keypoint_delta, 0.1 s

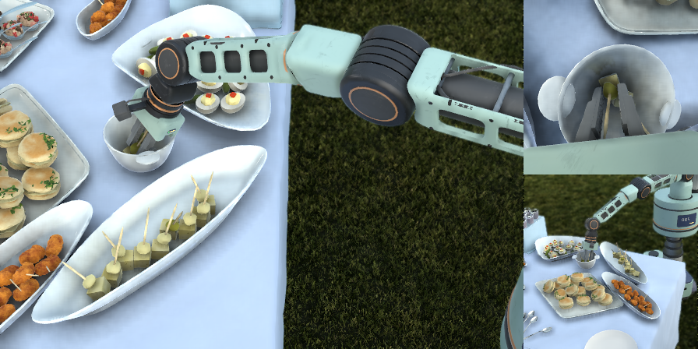R -203 1083 1128, -44 90 0, -62 -30 72, 19. Camera 1866, 2 71 70, 100 -2 0

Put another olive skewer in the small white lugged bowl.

R499503499504501496496497505
